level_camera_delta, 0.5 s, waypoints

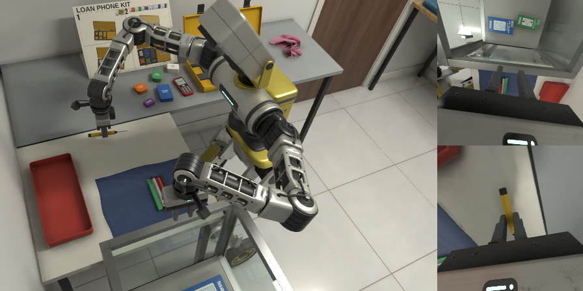R -287 1095 955, 0 100 0, -29 0 96, 15. L 22 918 527, 0 100 0, -94 0 -34, 32. Base. Camera 1152, 10 76 65, 99 -13 0

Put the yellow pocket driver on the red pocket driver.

R593489416500568500493 L500501500 B500500500
